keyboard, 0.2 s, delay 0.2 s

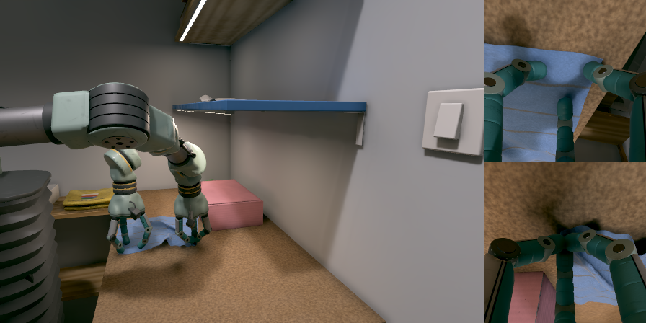R -134 362 808, 1 97 26, -93 -9 36, 0, tips 0 -8 143, 7 3 143, -7 4 143. L -310 370 784, 1 100 2, -43 2 -90, 42, tips 0 29 146, 25 -15 147, -26 -15 147. Base. Camera 385, 0 17 99, 100 -1 0

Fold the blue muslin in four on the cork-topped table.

R> z9 L> a1 f1 s1 x2 thumb 0 -2 -1 index -3 2 -1 middle 3 2 -1
